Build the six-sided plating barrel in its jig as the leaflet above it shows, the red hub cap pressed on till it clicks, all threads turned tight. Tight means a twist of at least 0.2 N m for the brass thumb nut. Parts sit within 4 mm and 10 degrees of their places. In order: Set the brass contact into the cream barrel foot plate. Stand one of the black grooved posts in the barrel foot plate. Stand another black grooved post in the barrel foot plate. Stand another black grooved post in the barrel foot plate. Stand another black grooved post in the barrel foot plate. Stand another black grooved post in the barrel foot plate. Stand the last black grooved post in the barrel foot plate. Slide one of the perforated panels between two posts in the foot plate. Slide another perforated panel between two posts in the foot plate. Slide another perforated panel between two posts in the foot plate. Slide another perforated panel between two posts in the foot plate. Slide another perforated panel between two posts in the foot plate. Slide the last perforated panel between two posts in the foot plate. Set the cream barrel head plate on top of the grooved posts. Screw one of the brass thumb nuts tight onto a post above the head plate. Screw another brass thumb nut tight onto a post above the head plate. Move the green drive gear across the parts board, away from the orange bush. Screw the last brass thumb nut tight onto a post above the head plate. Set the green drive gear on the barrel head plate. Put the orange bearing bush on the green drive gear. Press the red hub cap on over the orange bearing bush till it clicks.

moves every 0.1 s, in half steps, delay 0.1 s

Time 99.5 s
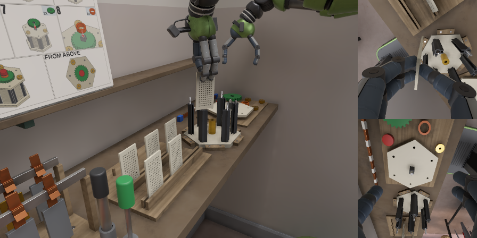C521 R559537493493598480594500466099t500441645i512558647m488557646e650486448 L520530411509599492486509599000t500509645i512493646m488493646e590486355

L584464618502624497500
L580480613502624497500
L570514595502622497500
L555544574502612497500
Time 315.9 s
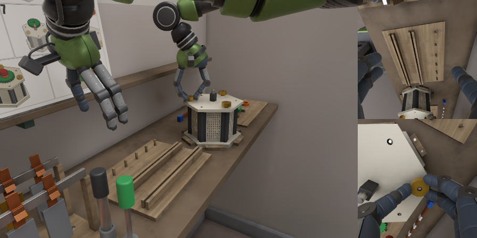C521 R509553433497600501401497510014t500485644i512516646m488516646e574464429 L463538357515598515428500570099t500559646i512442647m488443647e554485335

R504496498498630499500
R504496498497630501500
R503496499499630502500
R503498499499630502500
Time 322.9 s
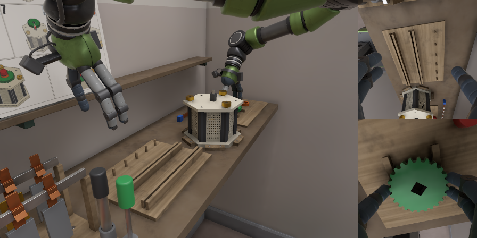C521 R549575480502600502564497577078t500453645i512548646m488549646e618484439 L463538357515598515428500570099t500559646i512442647m488443647e554485335

R491382476500486500500
R481374455500478500500
R470378434500470500500
R460394414500462500500
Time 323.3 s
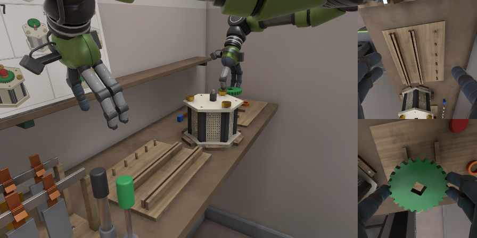C521 R547557475501600503557497582078t500453645i512548646m488549646e622485435 L463538357515598515428500570099t500559646i512442647m488443647e554485336

R453410398498458499500
R448424387498456499500
R444430382497456501500
R444438378497454501500
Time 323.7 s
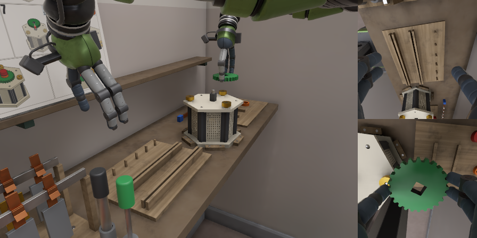C521 R537540455501600503532497595078t500453645i512548646m488549646e620485432 L463538357515598515428500570099t500559646i512442647m488443647e554485336

R444450378497454501500
R448488390500458500500
R458528408500464500500
R475552442497474501500
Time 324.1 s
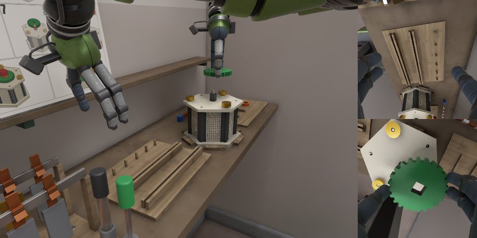C521 R528537435500600504506496600078t500453645i512548646m488549647e613484430 L463538357515598515428500570099t500559646i512442647m488443647e554485336

R489554472497486501500
R498536492
hold
hold
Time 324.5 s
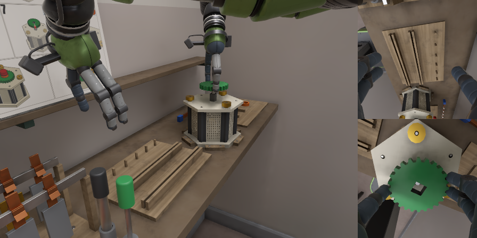C521 R526544431500600503500497600078t500453645i512548646m488549647e610483430 L463538357515598515428500570099t500559646i512442647m488443647e554485336

hold
hold
R501498498
R501498498502500501500
R501502498
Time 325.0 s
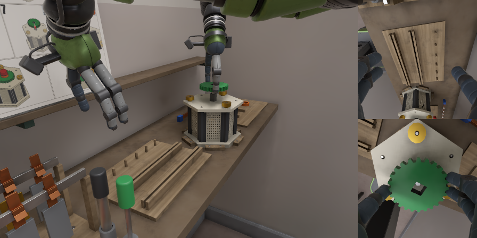C521 R526544431500600503500497600078t500453645i512548646m488549647e610483430 L463538357515598515428500570099t500559646i512442647m488443647e554485335

R503508499
R503518499
R503524499
R502534501
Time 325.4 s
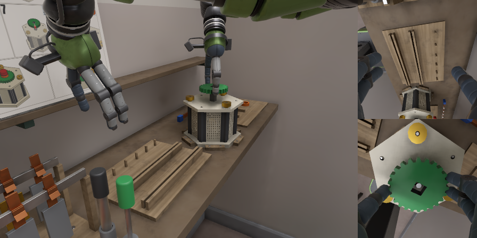C521 R526547431500600503500497600078t500453645i512548646m488549647e610483430 L463538357515598515428500570099t500559646i512442647m488443647e554485335

R502540501
R502536501
R503524499
hold
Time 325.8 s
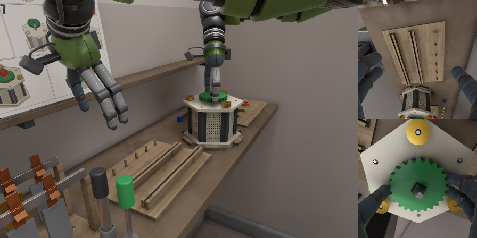C521 R525553431500600503500497600078t500453645i512548646m488549647e610483430 L463538357515598515428500570099t500559646i512442647m488443647e554485335

R503502499
hold
hold
hold
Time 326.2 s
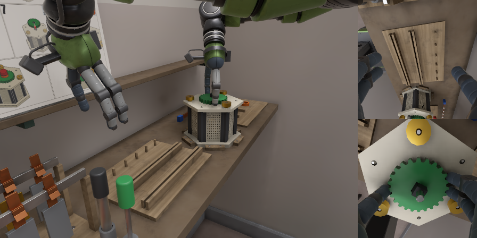C521 R525554431500600503500497600078t500453645i512548646m488549647e609483430 L463538357515598515428500570099t500559646i512442647m488443647e554485336

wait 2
Rm500492500
R502500501t500504500i500496500m500496500
R502502501t500499500i500501500m500501500
R502500501t500498500i500502500m500502500
Rt500497500i500503500m500503500
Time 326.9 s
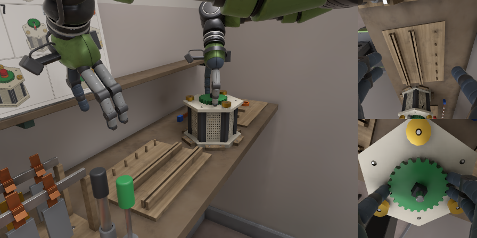C521 R525554431500600503500497600080t500452645i512549646m488550646e609483430 L463538357515598515428500570099t500559646i512442647m488443647e554485336

R503496499t500496500i500504500m500504500
R503494499t500494500i500505500m500505500
R503482499i500503500m500502500
R504470500
R504464500
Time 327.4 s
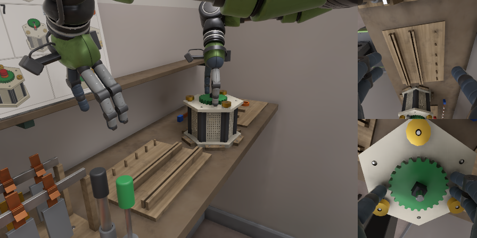C521 R525553431500600503500497600091t500446645i512554647m488554647e609483430 L463538357515598515428500570099t500559646i512442647m488443647e554485335

R504468500
R503478499
hold
hold
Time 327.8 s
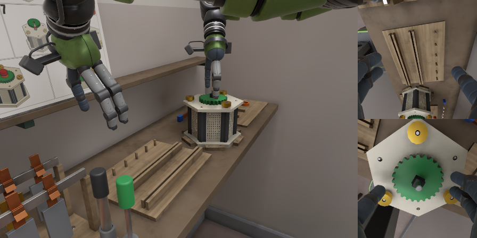C521 R526547431500600503500497600092t500445645i512554647m488554647e610483430 L463538357515598515428500570099t500559646i512442647m488443647e554485335

hold
R510480514500482500500t500505500i500496500m500496500
R521466530500462500500t500513500i500488500m500488500
R543472564502448504500i500488500m500488500
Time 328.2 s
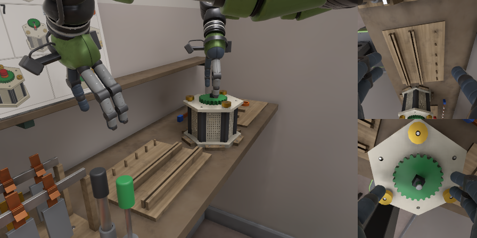C521 R526546431500600503498497600090t500446645i512554646m488553647e610483430 L463538357515598515428500570099t500559646i512442647m488443647e554485335

R562494593505446510500t500512500i500488500m500488500
R578520612511452516500t500512500i500488500m500488500
R582534617514458518500t500512500i500488500m500488500
R582542617520460517500t500502500i500499500m500499500
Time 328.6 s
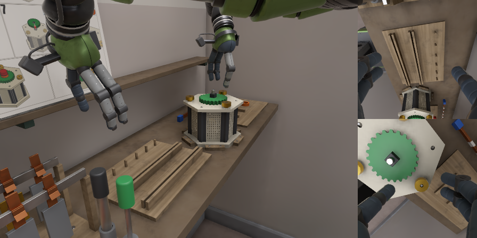C521 R536545448491599506465492593057t500463645i512537647m488537647e618484431 L463538357515598515428500570099t500559646i512442647m488443647e554485335

R582546617520458513500t500505499i500496499m500496499
R580546618520454505500t500501500i500499500m500499500
R580546618519450500500t500504500i500496500m500496500
R579546620514448492500
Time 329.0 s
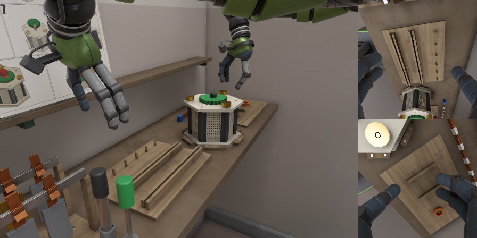C521 R548552466482598512447480582048t500468645i512533646m488533646e623485431 L463538357515598515428500570099t500559646i512442647m488443647e554485335

R579548620508446484500i500499500
R575550622494448472500t500505499i500496499m500496499
R570556619484448464500t500501500i500499500m500499500
R561566602486446470500t500504500i500497500m500497500
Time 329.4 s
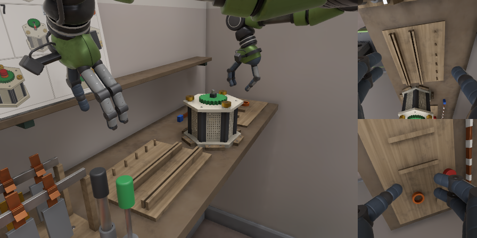C521 R561560487485598510422482560043t500471645i512531646m488530646e620484437 L463538357515598515428500570099t500559646i512442647m488443647e554485336

R551574581493444481500t500498501i500499501m500500501
R534570547498456492500
R518556523501472498500
R508534505
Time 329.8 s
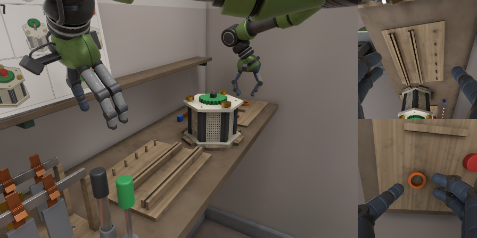C521 R570574502498600500405498532041t500471646i512529647m488529647e608478452 L463538357515598515428500570099t500559646i512442647m488443647e554485336

hold
hold
hold
hold
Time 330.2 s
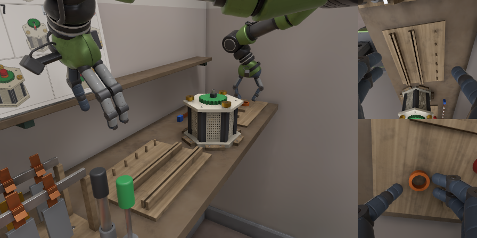C521 R571577503497600501404497529041t500470646i512529647m488529647e608478453 L463538357515598515428500570099t500559646i512442647m488443647e554485335

R500512500t500505500i500495500m500495500
R498524499
R498528499t500506500i500494500m500494500
R500522500t500506500i500494500m500494500
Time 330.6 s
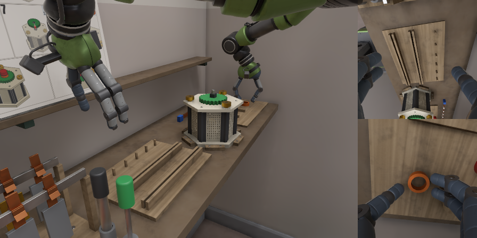C521 R571579503497600501404497529035t500474646i512525647m488526647e606477454 L463538357515598515428500570099t500559646i512442647m488443647e554485336

Rt500506500i500494500m500494500
Rt500506500i500494500m500494500
Rt500503499i500498499m500498499
Rt500507497i500495498m500495498
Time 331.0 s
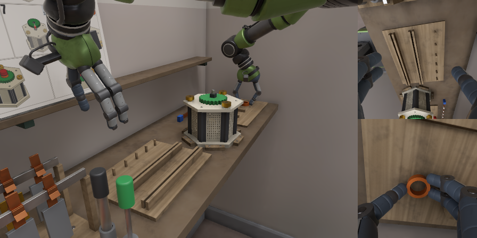C521 R570581503498600501404497529026t500478646i512521647m488521647e604475456 L463538357515598515428500570099t500559646i512442647m488443647e554485336

Rt500511496i500492497m500492497
R501498498500502500500t500511496
R499478497500506500500t500511496i500491497m500491497
R495454490500514500500
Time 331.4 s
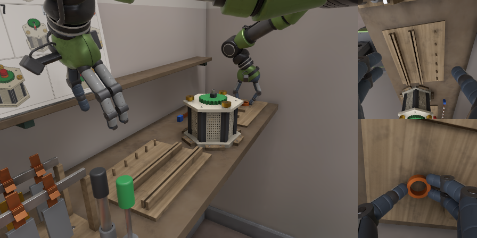C521 R570582503498600501405498530025t500479645i512521647m488521647e604476456 L463538357515598515428500570099t500559646i512442647m488443647e554485336

R480428464500528500500
R463416435503540502500
R446416405509544512500
R438422388515542526500
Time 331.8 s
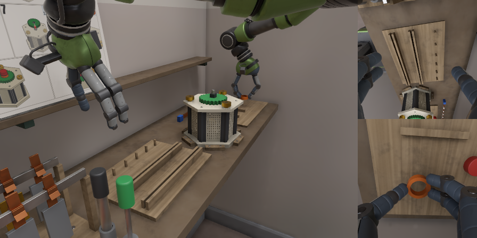C521 R566570496497600503411496546024t500479645i512521647m488521647e611481446 L463538357515598515428500570099t500559646i512442647m488443647e554485335

R432426378513542532500
R431430377509544531500
R428430377500546526500
R427432379493548519500
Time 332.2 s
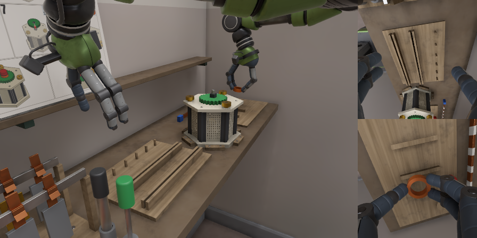C521 R555559478484598512425480563024t500479645i512521647m488521647e621485434 L463538357515598515428500570099t500559646i512442647m488443647e554485336

R424432380485548512500
R424434380481546504500
R422434379479542496500
R422438379477540488500
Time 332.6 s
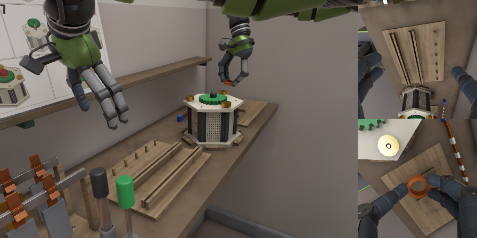C521 R541546455481597512450480584024t500479645i512521647m488521647e622485430 L463538357515598515428500570099t500559646i512442647m488443647e554485336

R422456379479542477500
R429482387481544470500
R449514419487540475500
R474534455493532489500
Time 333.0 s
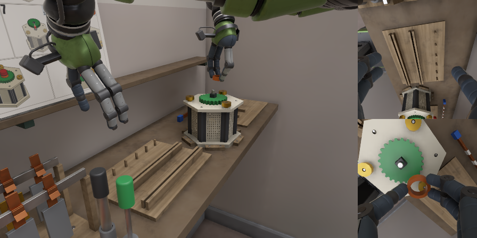C521 R528539435496600504472495596024t500479645i512521647m488521647e608482430 L463538357515598515428500570099t500559646i512442647m488443647e554485336

R492532483
hold
R503504499499502502500
hold
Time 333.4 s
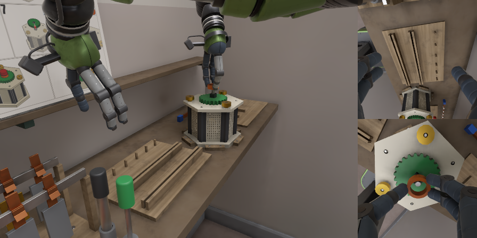C521 R526544431499600503482497598024t500479645i512521647m488521647e608482430 L463538357515598515428500570099t500559646i512442647m488443647e554485336

hold
R503510499501502498500
R503520499503502499500
R503522499
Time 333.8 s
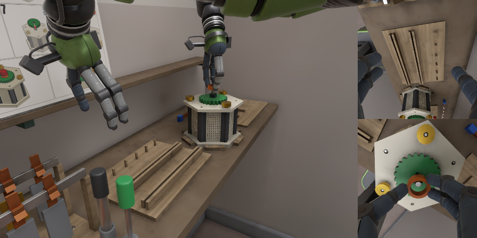C521 R526545431500600503482497598024t500479645i512521647m488521647e608482430 L463538357515598515428500570099t500559646i512442647m488443647e554485335

R503520499
R503520499
R503522499500500500500
R503516499
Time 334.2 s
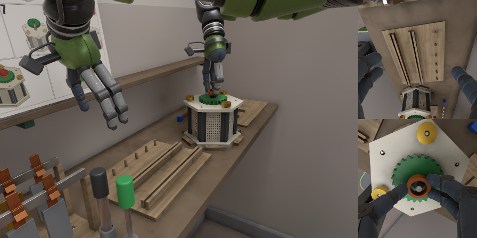C521 R526549431500600504483496598024t500479645i512521647m488521647e607482430 L463538357515598515428500570099t500559646i512442647m488443647e554485336

hold
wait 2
Rt500505499i500495499m500495499
R504502500t500499500i500499500m500499500
Rt500498500i500502500m500502500
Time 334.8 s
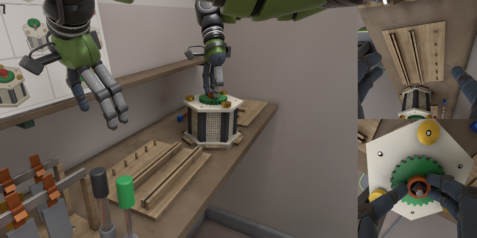C521 R526551431500600504483496598025t500479645i512521647m488521647e607482430 L463538357515598515428500570099t500559646i512442647m488443647e554485336

R503500499t500497500i500503500m500503500
R503498499t500496500i500504500m500504500
R502492501t500494501i500506500m500505500
R502472501t500493501
R503448502500496500500t500496501i500503500
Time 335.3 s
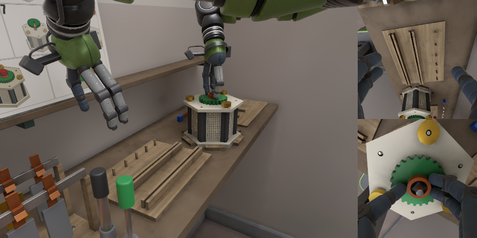C521 R526550431500600504483496598036t500473645i512526647m488527647e607482430 L463538357515598515428500570099t500559646i512442647m488443647e554485335

R507432511501476506500t500499500
R510434525504452512500
R521460558517426529500
R530492587528408546500
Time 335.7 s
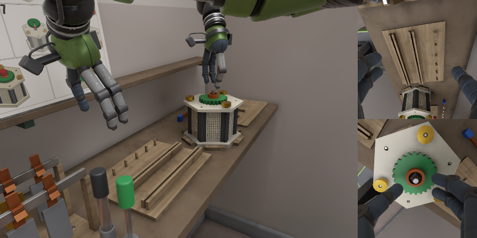C521 R526541433496600504471495596040t500471646i512528647m488528647e608482430 L463538357515598515428500570099t500559646i512442647m488443647e554485335

R537520608536392541500
R537536615541384525500
R533544617539378501500
R531548621533376478500
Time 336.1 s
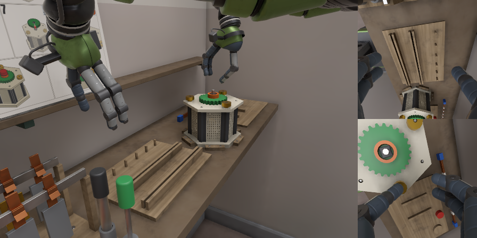C521 R530542450468594511427468560040t500471646i512528647m488528647e618485430 L463538357515598515428500570099t500559646i512442647m488443647e554485335

R526550625517382454500
R525552631505388439500
R529552636501388446500
R534554642502384463500
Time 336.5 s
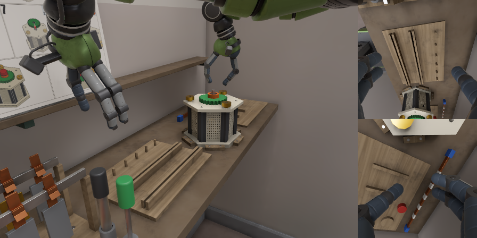C521 R535552474486599502402486485040t500471646i512528647m488528647e603480438 L463538357515598515428500570099t500559646i512442647m488443647e554485336

R540558640503376483500
R539564635504370493500
R534572615504368498500
R525578593504374500500
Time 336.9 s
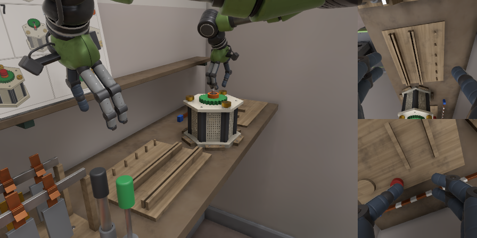C521 R541561495498600496430496429040t500471646i512528647m488528647e602479443 L463538357515598515428500570099t500559646i512442647m488443647e554485335

R513574558503406502500
R505562529503440502500
R499540509
hold
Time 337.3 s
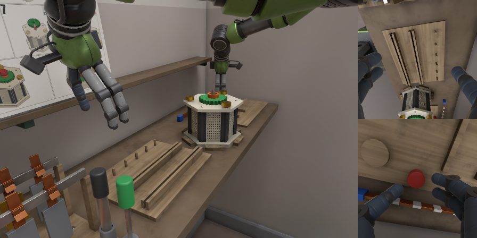C521 R544574507501600496483496402040t500471646i512528647m488528647e604478447 L463538357515598515428500570099t500559646i512442647m488443647e554485335

hold
hold
hold
R503512499501500503500t500504500i500495500m500495500
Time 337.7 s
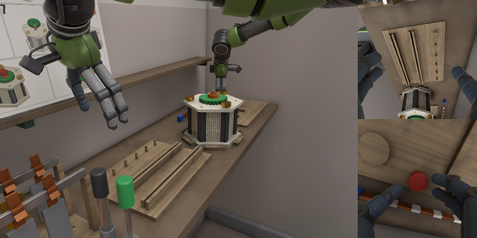C521 R544576507500600497487497401040t500471646i512528647m488528647e603478447 L463538357515598515428500570099t500559646i512442647m488443647e554485335

R503526499t500505500i500494500m500494500
R503530499t500505500
R502522501t500505500i500494500m500494500
R502512501t500505500i500494500m500494500
